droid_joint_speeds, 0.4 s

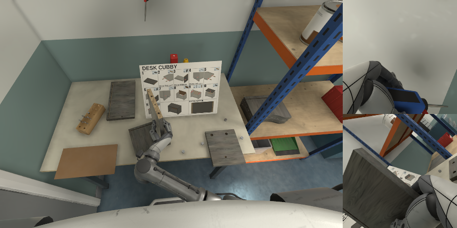R joints 4 -1 -57 93 93 84 -8, 514 20 954, 98 20 -3, 21 -98 3, 11, tips 16 33 134, 26 60 135, 7 61 135, -12 60 132. L joints 117 22 -96 52 -115 76 -145, 810 14 1396, 27 60 -75, -96 21 -18, 35, tips 14 -24 133, 24 -75 136, 6 -75 136, -12 -72 131. Torso joints 899. Base. Head -5 56. Camera 128 -6 1585, 55 -5 -83, -9 -100 0

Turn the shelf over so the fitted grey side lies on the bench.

[0.00, 0.00, 0.00, -0.01, 0.00, 0.00, 0.00, 0.88, -0.030, -0.147, 0.100, 0.018, 0.083, 0.048, 0.005, 0.041, 0.019, -0.001, 0.030, 0.012, 0.00, 0.00, 0.00, 0.00, 0.00, 0.00, 0.00, 0.81, 0.000, 0.000, 0.000, 0.000, 0.000, 0.000, 0.000, 0.000, 0.000, 0.000, 0.000, 0.000, 0.000, 0.000, 0.000, 0.000, 0.00, 0.00]
